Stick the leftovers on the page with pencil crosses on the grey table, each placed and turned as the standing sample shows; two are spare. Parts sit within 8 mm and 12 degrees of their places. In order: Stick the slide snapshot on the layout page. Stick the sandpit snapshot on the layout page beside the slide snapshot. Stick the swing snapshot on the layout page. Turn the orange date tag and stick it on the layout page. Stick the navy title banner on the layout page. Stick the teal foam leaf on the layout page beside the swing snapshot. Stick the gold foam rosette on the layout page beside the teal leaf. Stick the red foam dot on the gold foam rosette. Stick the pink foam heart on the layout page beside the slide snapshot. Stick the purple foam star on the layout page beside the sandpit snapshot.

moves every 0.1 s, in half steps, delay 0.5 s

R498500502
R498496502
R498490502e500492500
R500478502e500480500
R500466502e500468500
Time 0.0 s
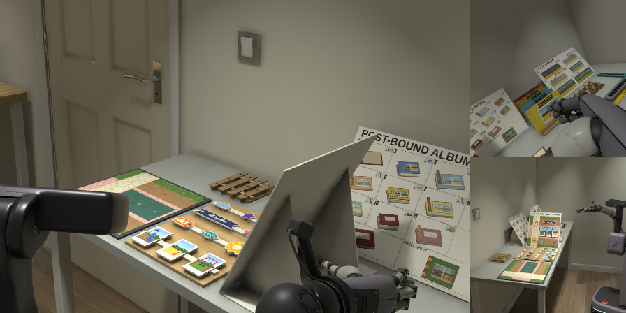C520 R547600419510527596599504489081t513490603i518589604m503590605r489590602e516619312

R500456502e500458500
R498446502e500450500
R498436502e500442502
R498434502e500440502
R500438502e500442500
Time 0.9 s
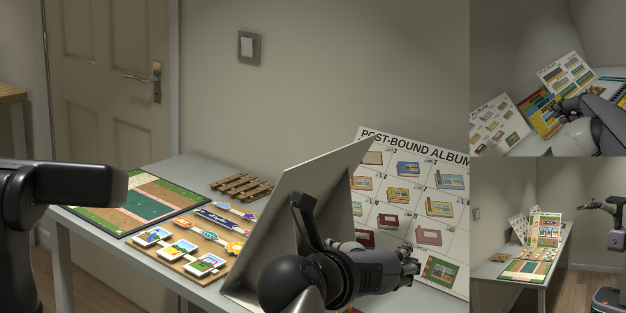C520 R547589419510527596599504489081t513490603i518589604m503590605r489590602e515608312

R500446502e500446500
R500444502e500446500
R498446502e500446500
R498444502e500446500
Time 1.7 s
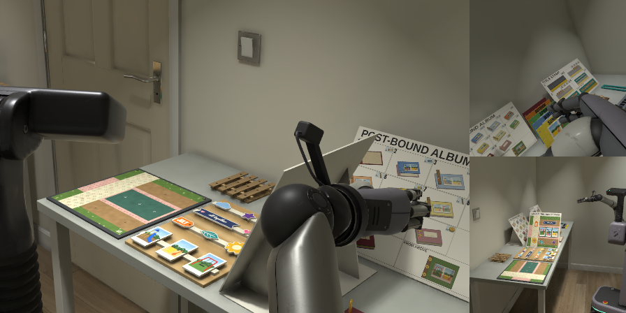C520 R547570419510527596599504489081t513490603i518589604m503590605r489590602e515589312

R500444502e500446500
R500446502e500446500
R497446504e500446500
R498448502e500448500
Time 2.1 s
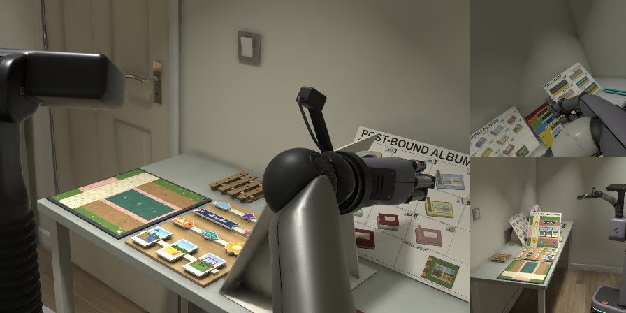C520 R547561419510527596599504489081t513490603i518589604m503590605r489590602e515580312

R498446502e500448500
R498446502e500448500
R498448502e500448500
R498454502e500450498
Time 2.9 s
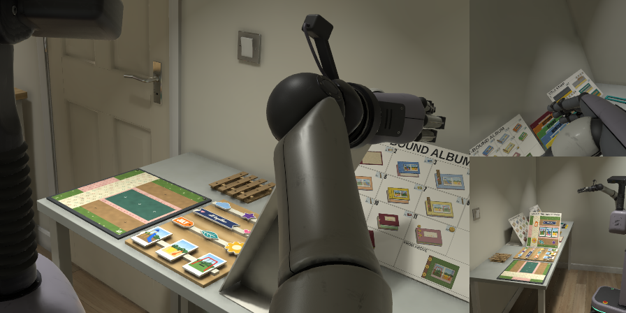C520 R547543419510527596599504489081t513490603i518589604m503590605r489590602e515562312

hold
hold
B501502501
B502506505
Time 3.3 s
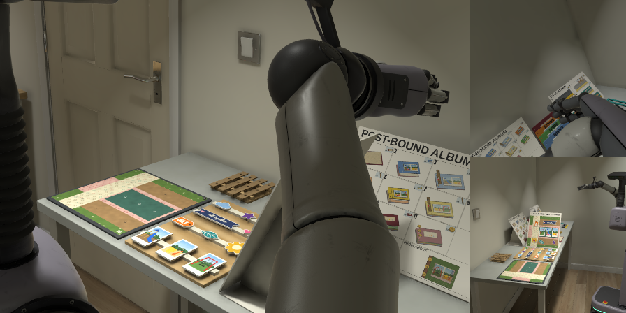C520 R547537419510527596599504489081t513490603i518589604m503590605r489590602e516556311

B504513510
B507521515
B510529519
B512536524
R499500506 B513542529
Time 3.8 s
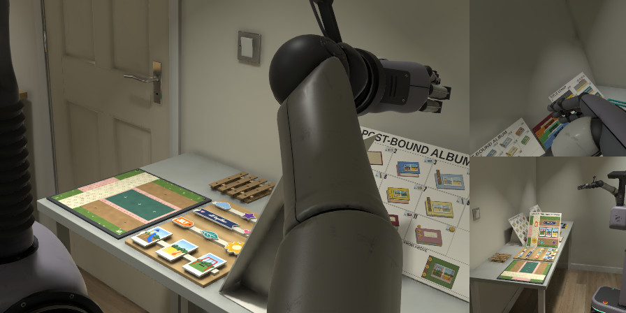C520 R547536419510527596599504489081t513490603i518589604m503590605r489590602e516556313

B515548534
B517553537
B518558540
B519562543
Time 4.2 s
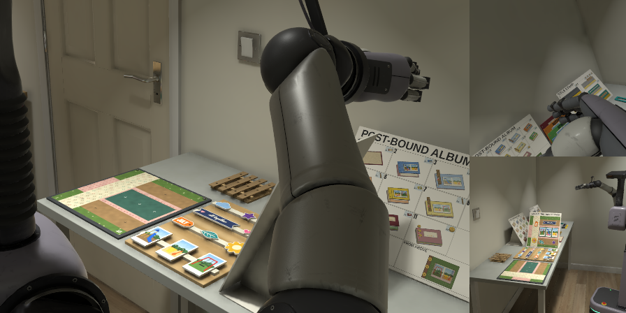C520 R543536434505527596600504494081t513490603i518589604m503590605r489590602e517556330

B519565546
B520567548
B521569549
B521570549
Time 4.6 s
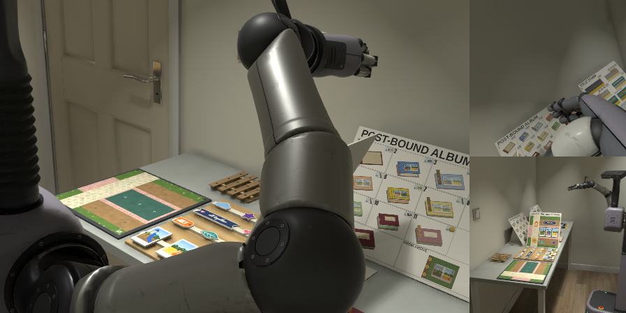C520 R531536467495527596600504504081t513490603i518589604m503590605r489590602e516556361

B521571549
B521570549
B521568548
B520565546
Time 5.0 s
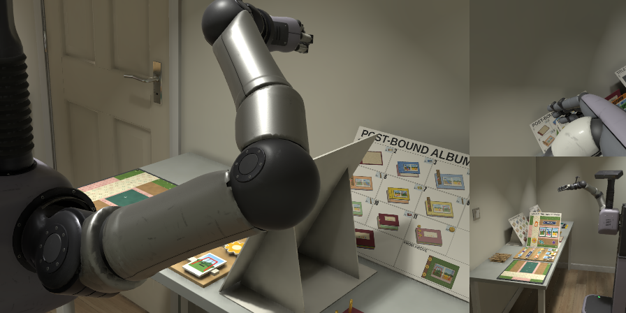C520 R511536507482527595598504517081t513490603i518589604m503590605r489590602e510556401

B519563543
B518559541
B517554538
B516549535
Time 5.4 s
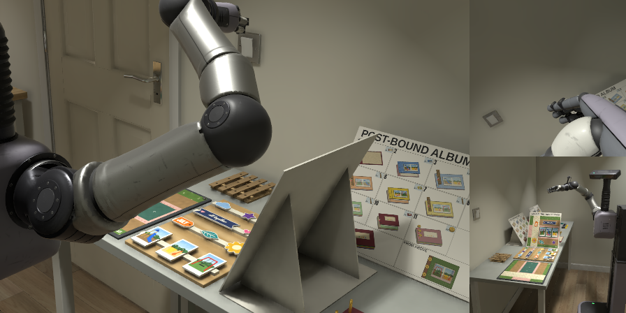C520 R483537548469527591595504531081t513490603i518589604m503590605r489590602e498556441

B514543530
B512537526
B510530521
B507523516
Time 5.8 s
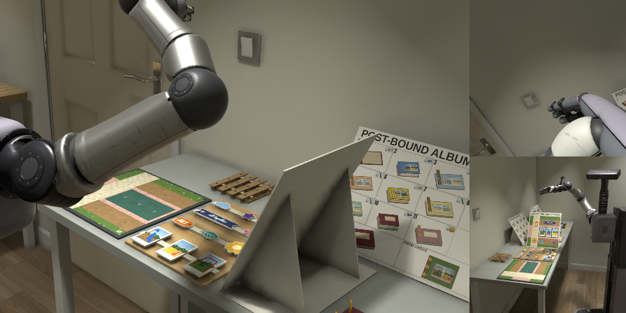C520 R454537579457527586590504543081t513490603i518589604m503590605r489590602e483556474

B505516511
B503509506
hold
hold
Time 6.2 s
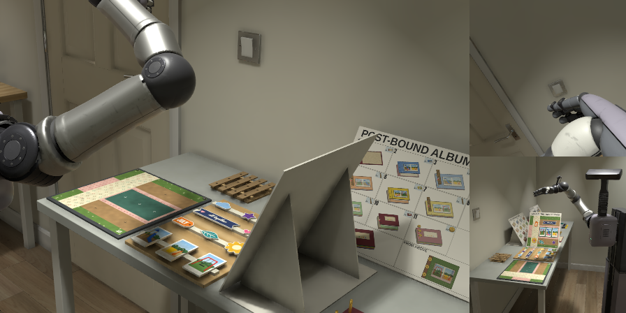C520 R433537598450527582586504551081t513490603i518589604m503590605r489590602e471556494

hold
hold
hold
hold
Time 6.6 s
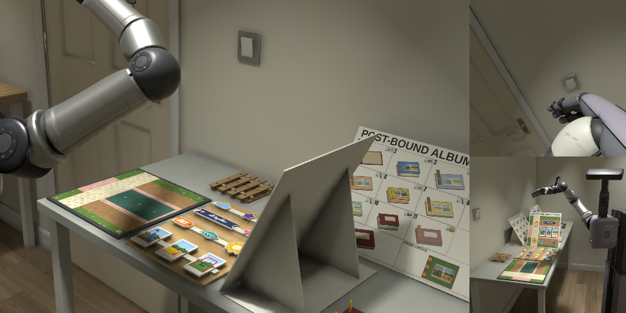C520 R425536604448527581585504553081t513490603i518589604m503590605r489590602e467556500

Ri499500500m500494500r500499500
Ri497500500m500472495r500483501
Ri496500500m501453477r501456489
Ri496500500m502455463r502446464
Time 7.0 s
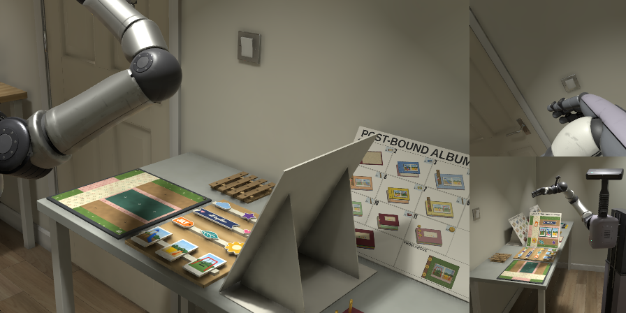C520 R425536603448527581585504553081t513490603i518589604m503590605r489590602e467556500

Rm502474466r502462455
Rm501491480r501485464
Rm500498492
Rm500499495r500500494
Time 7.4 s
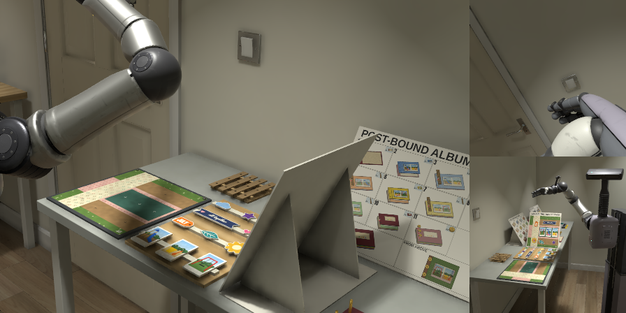C520 R425536603448527581585504553079t513490603i516589604m503573604r489581603e467556500

R498500502m500500496
R499514506496502501500
R501552518485508508500
R502612535469518515500
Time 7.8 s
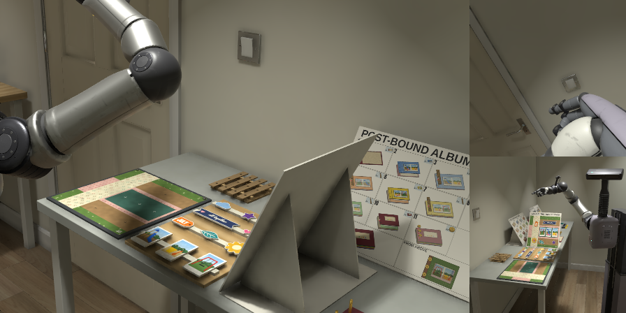C520 R425536603448527581585504553060t513489603i513588604m505537567r491533559e467556500

R509678544452530522500
R518740539439544524500e491490553
R530786515429558525500e487492565
R541814474426572518500e484494574
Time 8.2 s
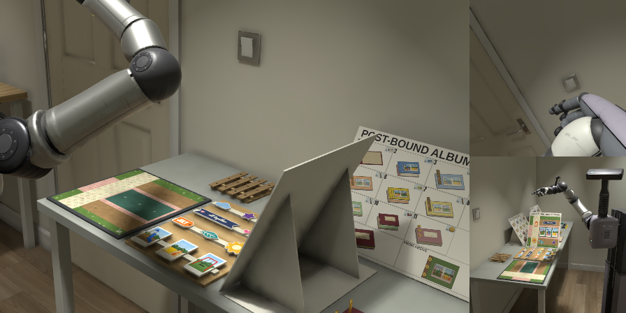C520 R426538604448528581585505553060t513489603i513588604m505536562r491534555e467556500

R553816426428582508500e482502582
R565794379434586493500e480506584
R570752345442584480500e480512582
R571700327452576470500e477514577
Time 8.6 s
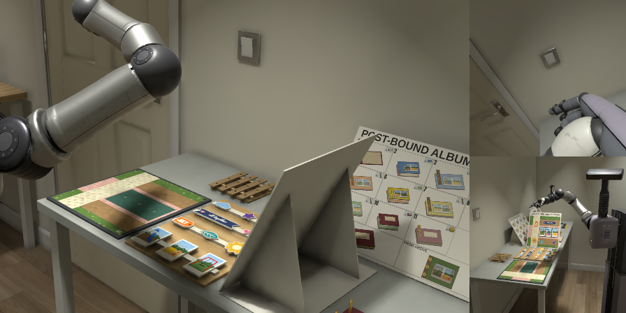C520 R428569610458544580590528532060t513489603i513588604m505536562r491533555e466555508

R567646329463566464500e478518569
R558598347474552461500e482516560
R546560378481538467500e484516548
R530532418488524476500e489510533
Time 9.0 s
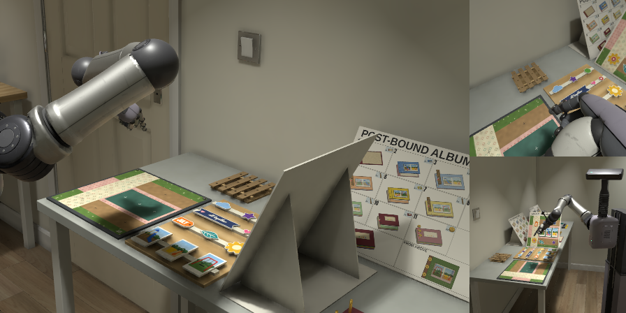C520 R438621597490573568591534476060t513489603i513588604m505536562r491533555e464556522

R516514454
R505504481497506493500
hold
hold
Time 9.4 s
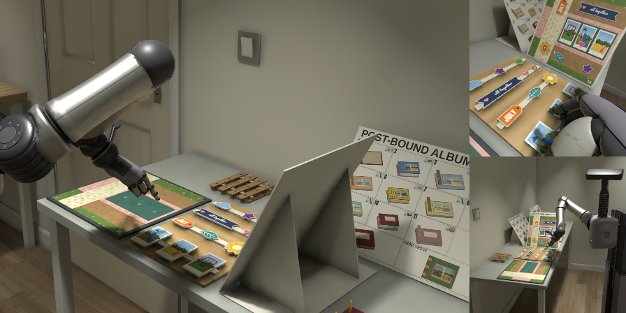C520 R450645572524583550581512442060t513489603i513588604m505536562r491533555e461558530

hold
hold
hold
R496498501
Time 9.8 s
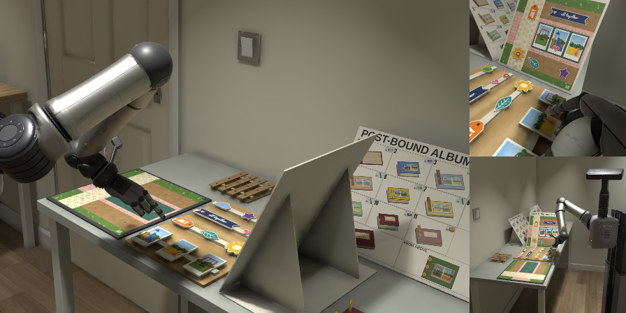C520 R454650561538582543575500433060t513489603i513588604m505536562r491533555e460559534

hold
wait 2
Rt500501501i500498501
R498500500t500510501i500495501
R496506499t500511501
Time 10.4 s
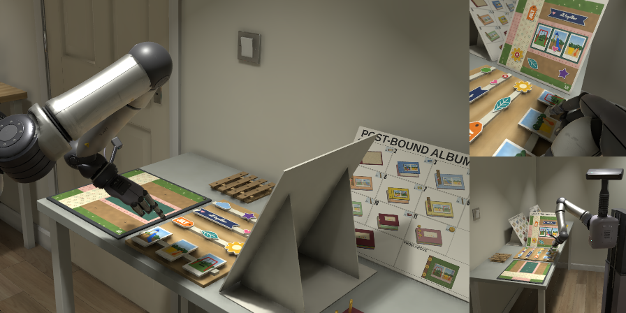C520 R454649561538582543574500433060t513489603i513588604m505536562r491533555e460559534

R496510499t500510501i500494500
R498512500i500495500
R498514500t500498500i500498500
R498514500t500508501i500486501m500500499r500500499
R498514500t500500499i500499500m501500500r500500501
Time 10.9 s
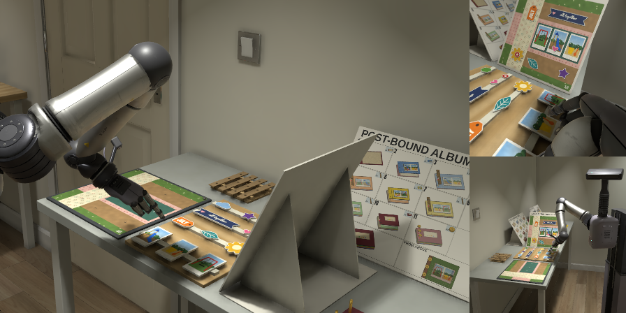C520 R454650561538582543574500433052t513495604i513583605m505536562r491533555e460560534

R498514500t500510500i500488500m500500499r500500499
R498512500t500492498i500506499m500500501r500501500
R498510502t500497499
Rr500500501
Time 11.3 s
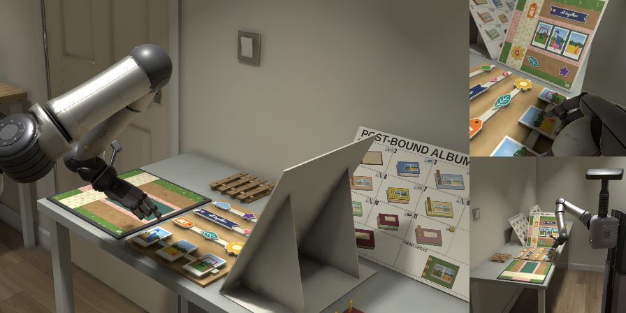C520 R454652561538582543574500433044t513500606i513577606m505537562r491534555e459561536

hold
R498500500
hold
hold
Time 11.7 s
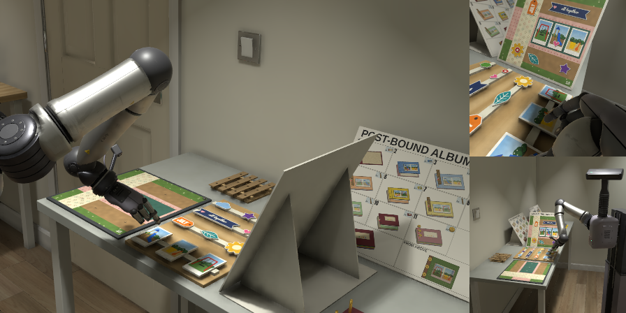C520 R454654561538582543574500433042t513501605i513575606m505536562r491534555e459563538

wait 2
R498502502
R497506504
R499508508
R499510508
R499510508
R499512508500498500500
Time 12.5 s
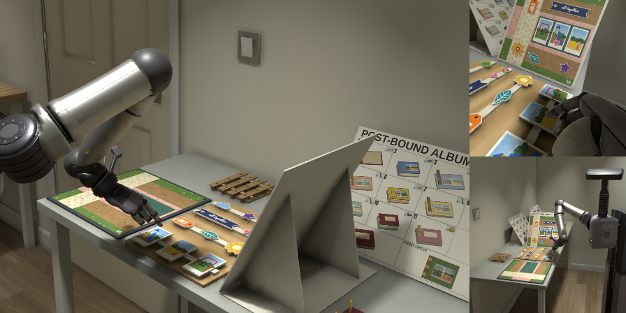C520 R454655561538582543574500433043t513501605i513578605m505536563r491534556e459563538

R499510508
R501510508
R499510508
R499512508
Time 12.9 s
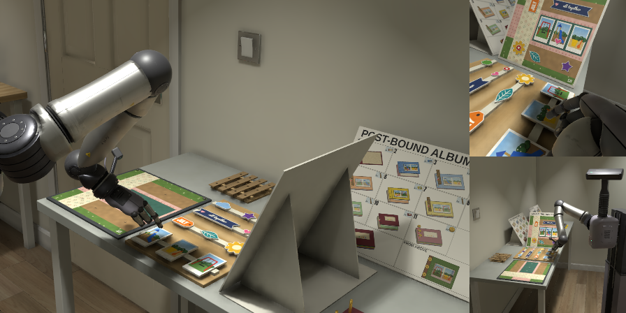C520 R454657562538582543574500433043t513501605i513578605m505536563r491534556e459565540

R499512508
R499512506
R499512506
R499512506
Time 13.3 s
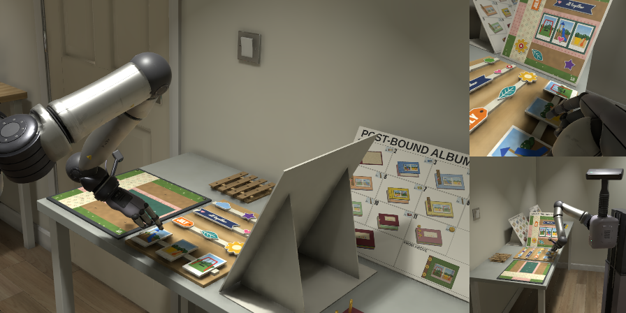C520 R454659564538582543575500434043t513501605i513578605m505536563r491534556e458566541

R499512506
R499512506
R497514504
R497514504
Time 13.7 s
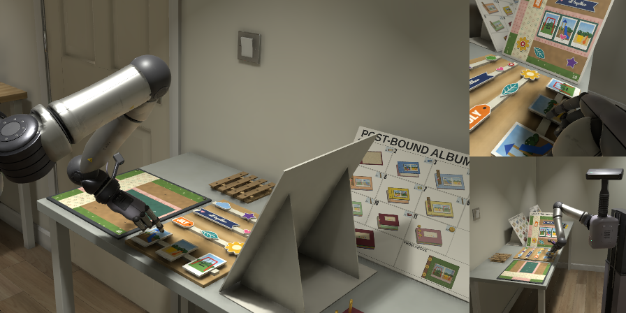C520 R454661565538582543575500434043t513501605i513578605m505536563r491534556e458568543

R498514502
R498512502
R498512500
R498512500
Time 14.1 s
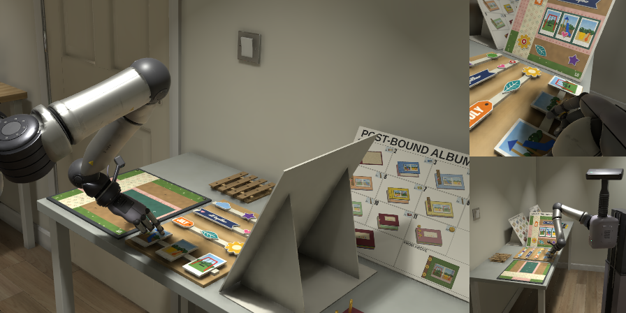C520 R455664566538582543575500434043t513501605i513578605m505536563r491534556e458570544

R500514500
R498514500
R498514500
R498514500
